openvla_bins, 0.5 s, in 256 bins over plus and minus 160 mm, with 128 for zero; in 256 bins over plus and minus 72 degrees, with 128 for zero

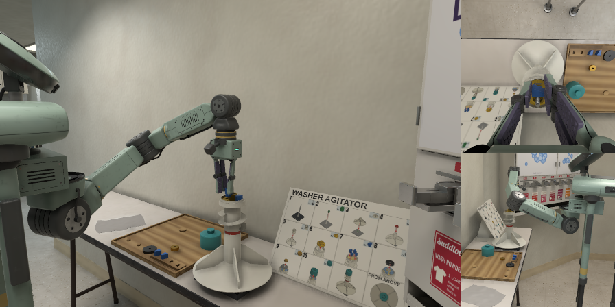R -15 103 938, 0 99 16, -78 -10 62, 21. Base. Camera 1305, 0 -99 -16

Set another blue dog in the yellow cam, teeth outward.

128 136 129 127 128 127 33 128 128 128
